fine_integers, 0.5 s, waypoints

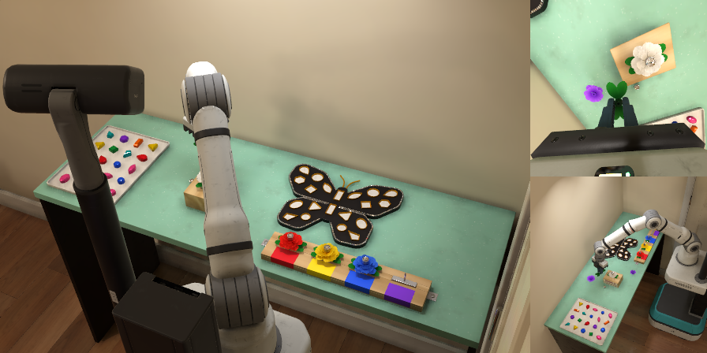R 587 390 125, 4 9 -100, -95 31 -1, 14. Base. Camera -612 -449 1267, 66 36 -66, 44 -90 -5
58667,38967,12509,-18010,24748,722,1364,0,0,0

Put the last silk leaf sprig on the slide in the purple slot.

53370,19512,12440,-19259,23957,691,682,-19,-1,1
